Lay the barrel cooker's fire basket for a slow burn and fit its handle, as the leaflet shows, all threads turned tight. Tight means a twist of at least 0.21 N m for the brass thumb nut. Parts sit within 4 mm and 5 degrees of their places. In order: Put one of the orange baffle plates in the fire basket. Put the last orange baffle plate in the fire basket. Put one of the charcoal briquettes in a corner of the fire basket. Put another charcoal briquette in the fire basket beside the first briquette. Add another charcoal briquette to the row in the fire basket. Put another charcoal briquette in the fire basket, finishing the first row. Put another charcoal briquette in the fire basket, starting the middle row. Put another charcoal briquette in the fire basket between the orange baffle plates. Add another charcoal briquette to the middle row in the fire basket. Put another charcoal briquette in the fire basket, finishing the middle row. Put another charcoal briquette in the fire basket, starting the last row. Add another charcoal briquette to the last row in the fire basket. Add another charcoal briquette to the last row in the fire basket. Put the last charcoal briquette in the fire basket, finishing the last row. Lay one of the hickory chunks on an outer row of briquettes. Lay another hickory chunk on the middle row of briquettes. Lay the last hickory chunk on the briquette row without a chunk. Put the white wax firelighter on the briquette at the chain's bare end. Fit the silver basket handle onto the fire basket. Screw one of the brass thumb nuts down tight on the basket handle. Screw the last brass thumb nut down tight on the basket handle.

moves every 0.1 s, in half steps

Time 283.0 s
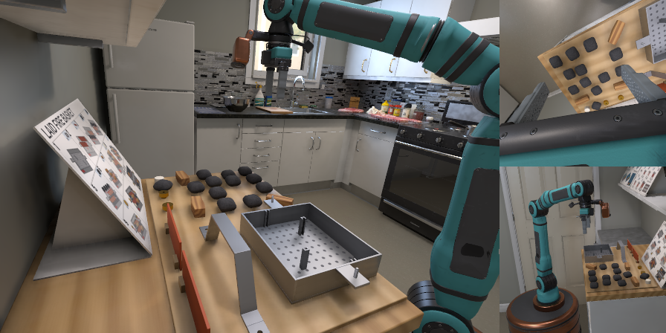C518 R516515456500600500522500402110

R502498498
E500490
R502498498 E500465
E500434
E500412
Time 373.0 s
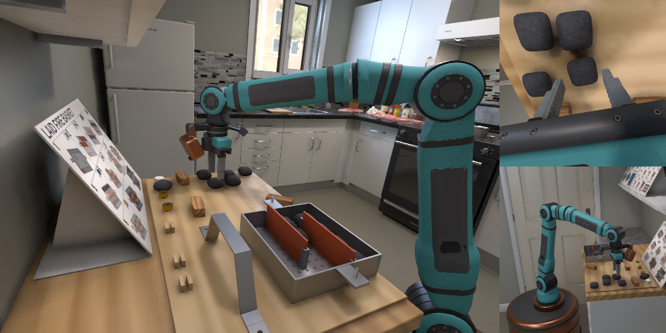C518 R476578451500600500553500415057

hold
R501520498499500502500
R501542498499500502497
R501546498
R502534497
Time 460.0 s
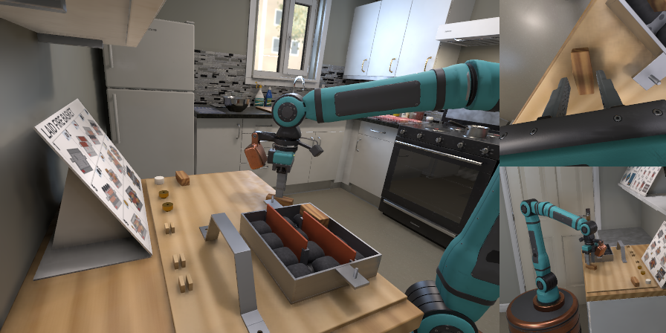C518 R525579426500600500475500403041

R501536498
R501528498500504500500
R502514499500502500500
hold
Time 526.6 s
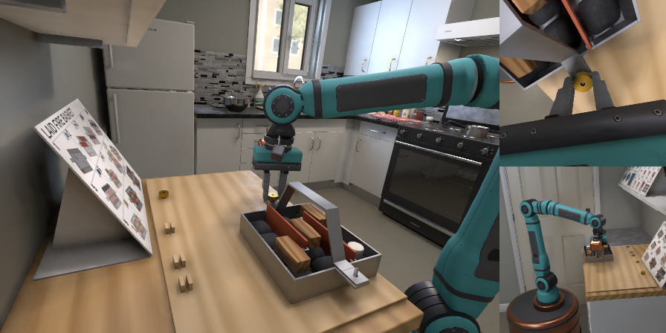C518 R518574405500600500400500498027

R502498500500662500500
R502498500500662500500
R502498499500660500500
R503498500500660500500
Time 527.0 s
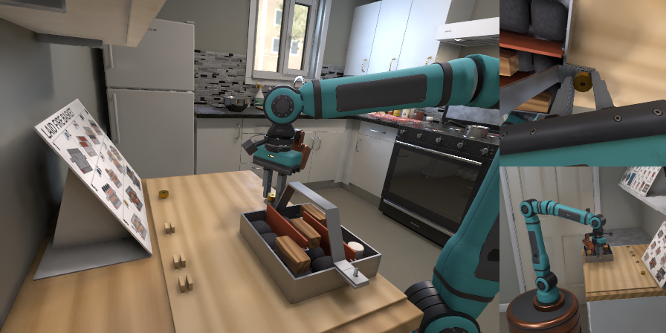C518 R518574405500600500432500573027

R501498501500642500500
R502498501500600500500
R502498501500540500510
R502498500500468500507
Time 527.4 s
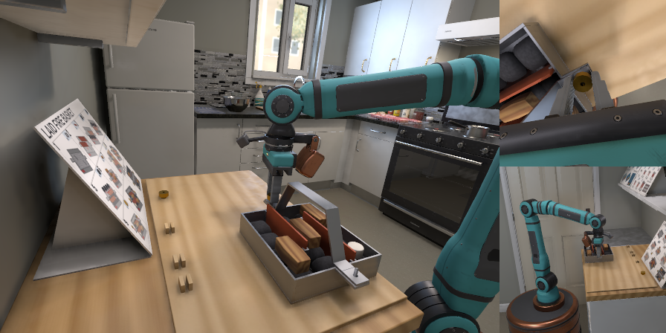C518 R518574405500600500485500599035

R502498500500410500500
R502498500500374500500
R503498499500356500500
R503498499502352501500
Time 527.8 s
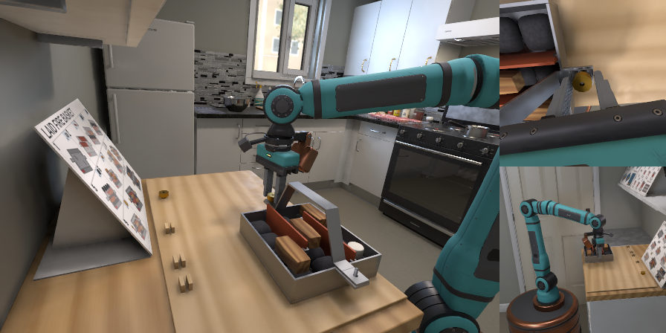C518 R518574405500600500446500584034

R501498498502350501500
R502498499501348502500
R502498499500348500500
R502498499500348500500
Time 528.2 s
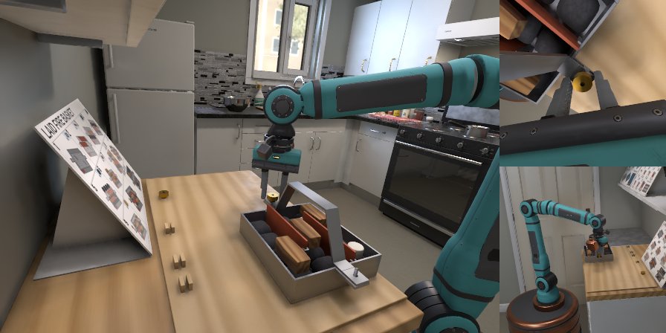C518 R518574405500600500401500512034

R502498500500348500500
R502496500500350500500
R502496501500350500500
R502496501500350500500
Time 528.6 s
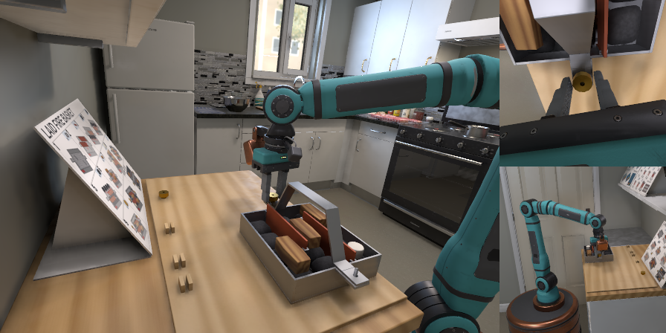C518 R518574405500600500421500438034

R503498500500348500500
R503498500498348501500
R502498499498364501500
R502498499498406501500
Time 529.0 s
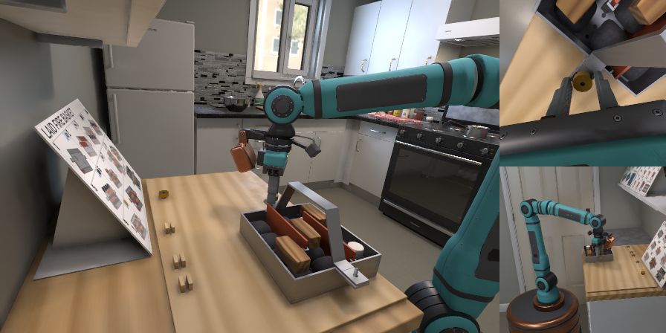C518 R518574405500600500487500401034

R502498500500448500500
hold
hold
hold
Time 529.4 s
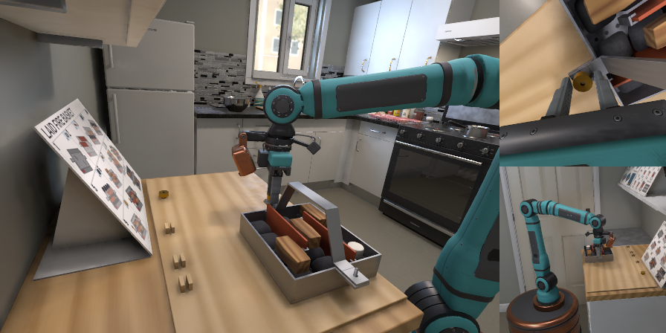C518 R518574405500600500510500400034

hold
R502498500500544500478
R502498500500586500500
R502498500500626500500
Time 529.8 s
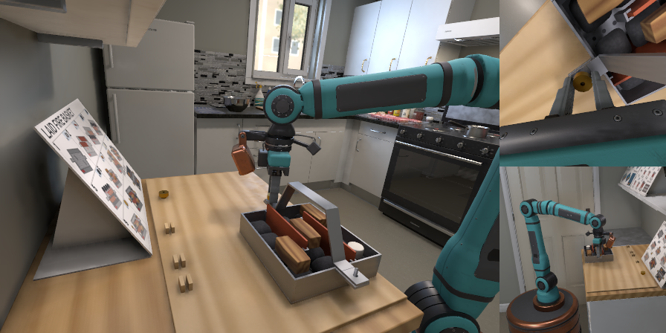C518 R518574405500600500495500400027

R502498500500642500500
R502498500500648500500
R502498499500648500500
R502498499500636500500
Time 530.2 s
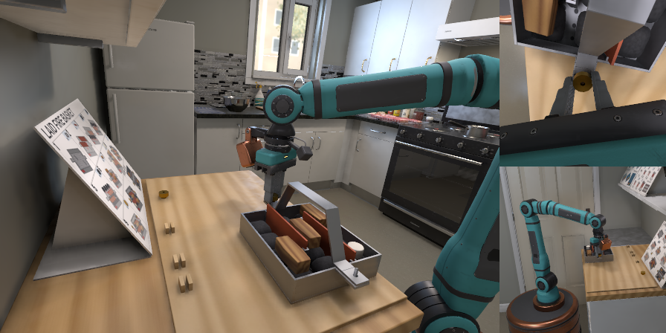C518 R518574405500600500436500423027

R503498500500620500500
R502498501500606500500
R502498501500596500500
R502498501500570500500
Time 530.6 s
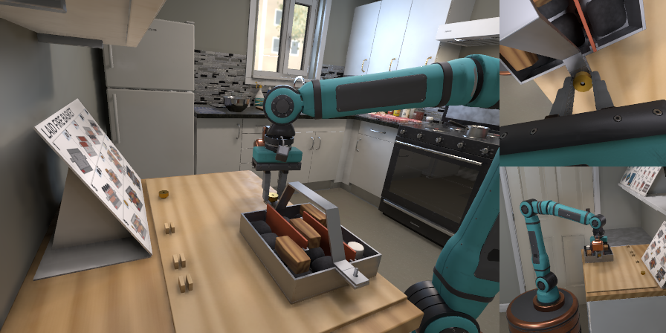C518 R518574405500600500403500476027

hold
hold
hold
hold
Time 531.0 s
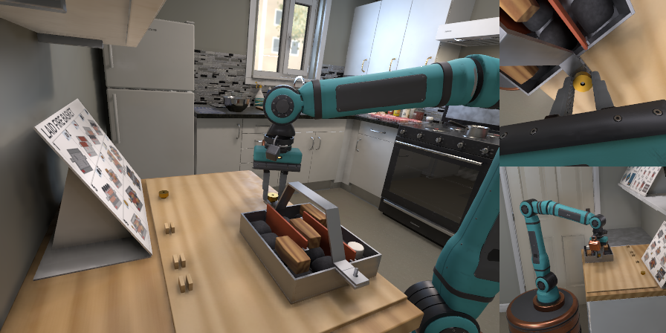C518 R518574405500600500400500500026

hold
R502498500500540500500
R502498500500572500500
R502498500500574500500
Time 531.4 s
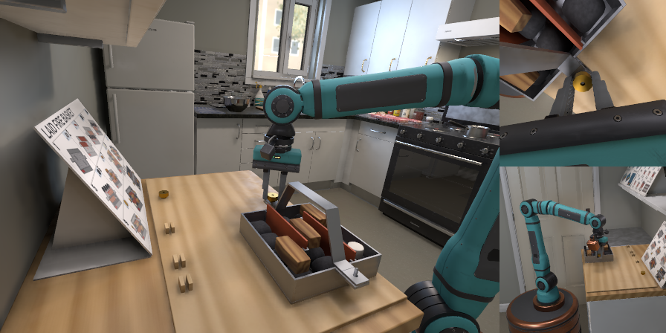C518 R518574405500600500401500513027

R502498500500550500500
hold
hold
hold
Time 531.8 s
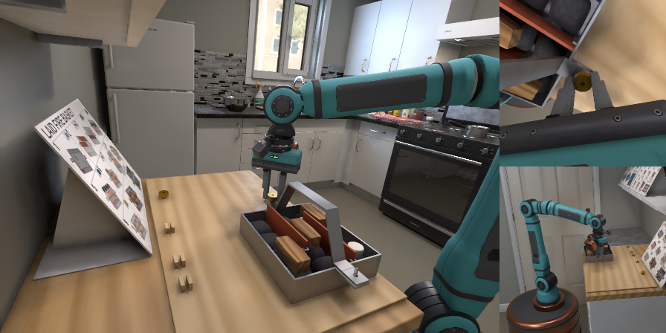C518 R518574405500600500406500534025

hold
R502498499500524500500
R502498499500542500500
R502498499500544500500
hold
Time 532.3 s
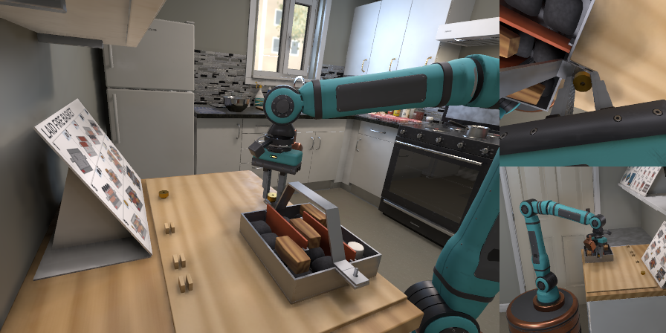C518 R518574405500600500410500544025

hold
hold
hold
hold
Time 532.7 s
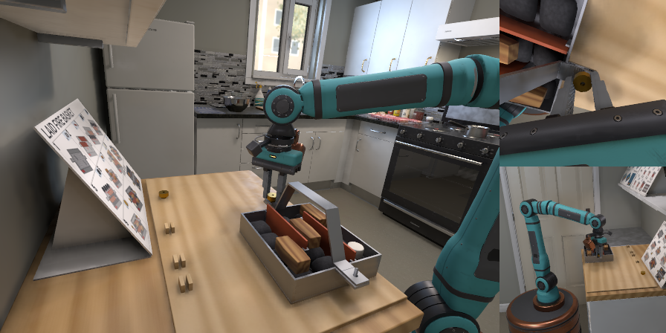C518 R518574405500600500414500552025

R502498499500524500500
R502498499500542500500
R502498499500544500500
hold
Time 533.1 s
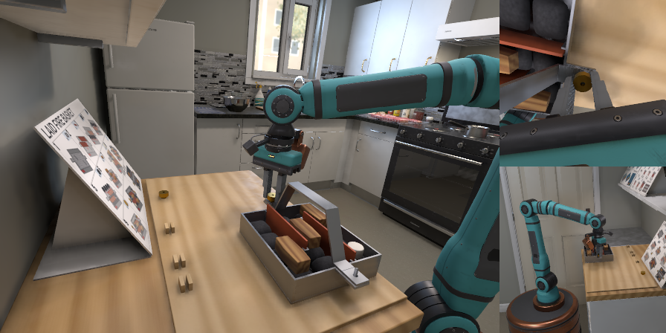C518 R518574405500600500424500565025

hold
hold
hold
hold
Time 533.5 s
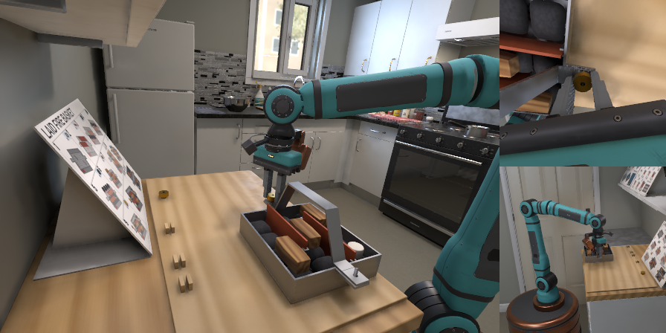C518 R518574405500600500426500567025

R503498500500504500513
hold
hold
hold
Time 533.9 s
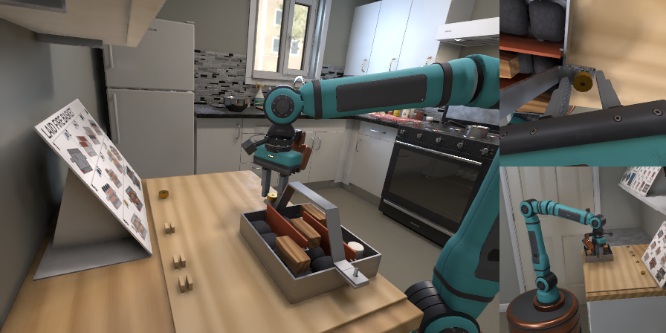C518 R518574405500600500427500568038

hold
hold
R500466500
R493440501500494500500
R459428512501470501500
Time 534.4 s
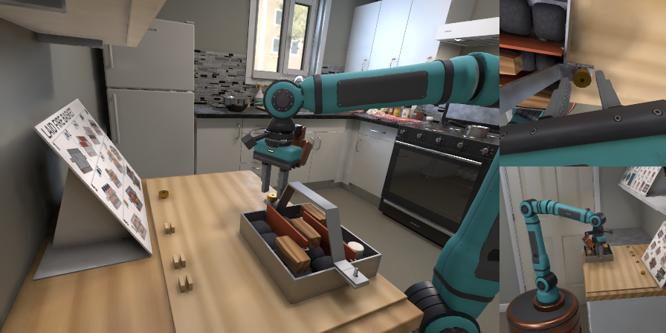C518 R517569405500600500426500568038

R419440524500444500503
R380466534500418500500
R357488540500404500500
R350500541500396500500
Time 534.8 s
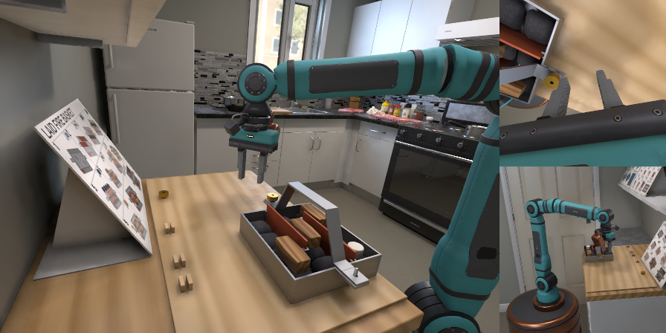C518 R503564409500600500408500540041

R348506542501394502500
R346510544501394502500
R347512544500394502500
R344512544500394502500
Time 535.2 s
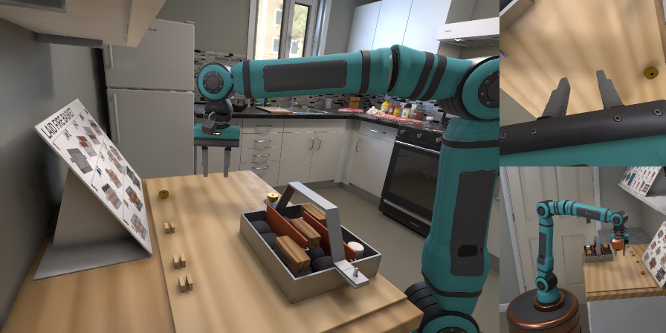C518 R480565416500600500401500486041

R342516545500396500500
R340534544500402500500
R342554542502414501500
R363570537501436503500
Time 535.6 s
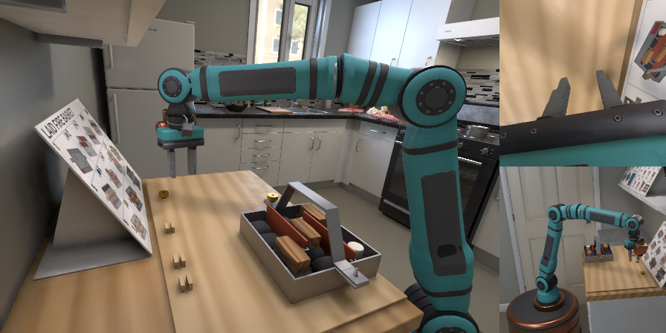C518 R453570423501600500424501435041

R391574530500460503500
R431554518500478503500
R465532509
hold
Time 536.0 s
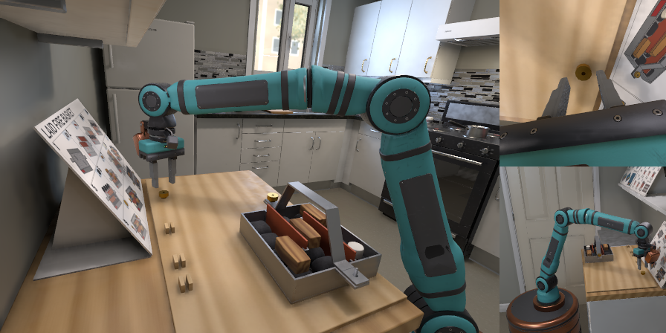C518 R442579426500600500434500425041

hold
hold
hold
R503512497500502500500
R503524497
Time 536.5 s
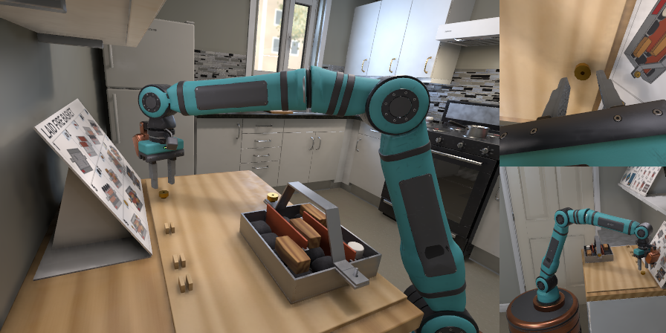C518 R442579426500600500434500425041

R503538497500504500500
R501540499500504500500
R501532499
R503522497
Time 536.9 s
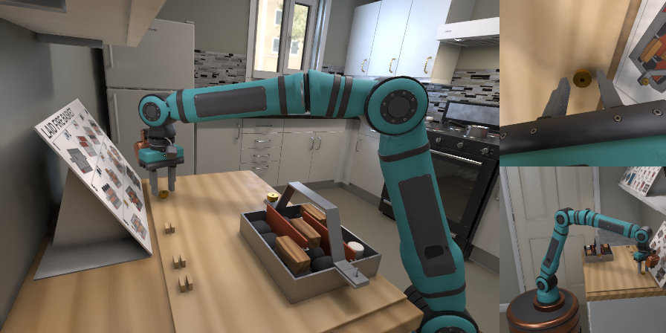C518 R441586426500600500432500427041

hold
hold
hold
R503496500500500500471
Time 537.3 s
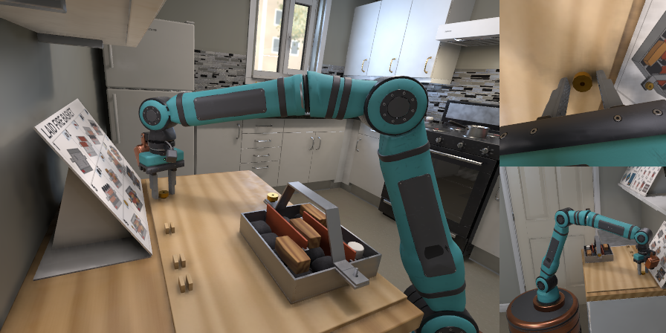C518 R442587426500600500432500427041

hold
hold
hold
R501496499
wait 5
R503496497
hold
hold
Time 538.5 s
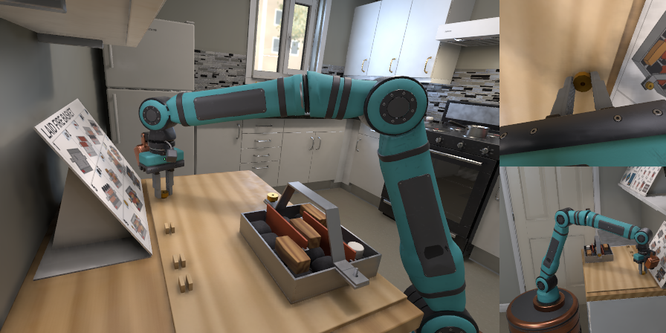C518 R442587426500600500432500427025

R501464499
R501428499
R501378499
R506344497500498500500
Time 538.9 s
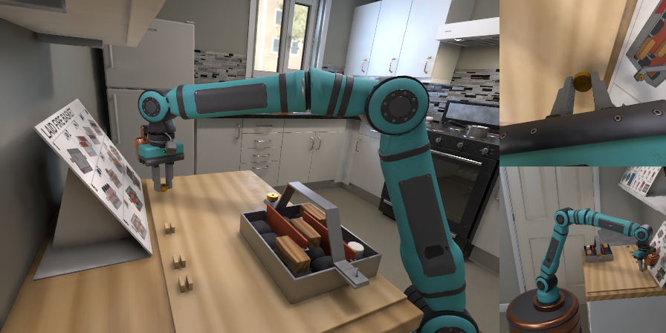C518 R442580426500600500432500427025

R513324491500490500500
R526324481500476500500
R547360463500450500500
R569404446500424500500
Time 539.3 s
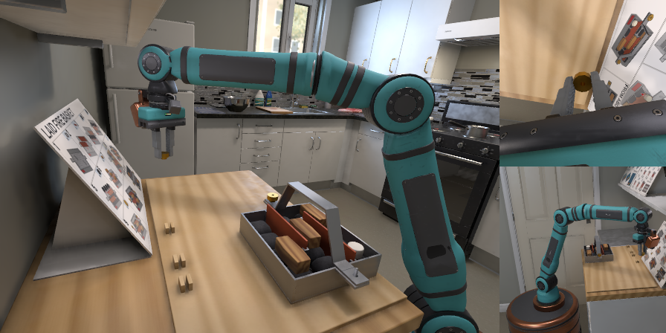C518 R444555424500600500439500420025

R585448433500406500500
R593474426500398500500
R595488424500394500500
R596496424500394500500
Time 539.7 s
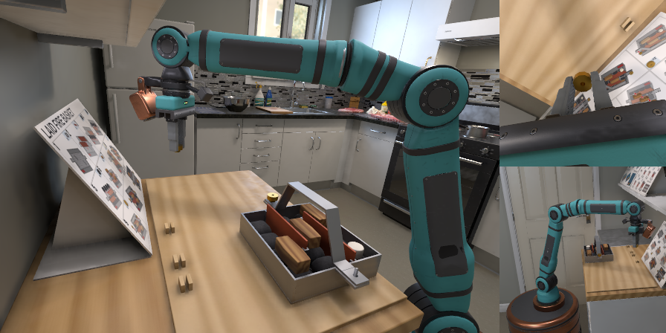C518 R457549414500600500485500401025

R596498423500394500500
R597498423500394500500
R597498424500392500500
R598498423500392500500
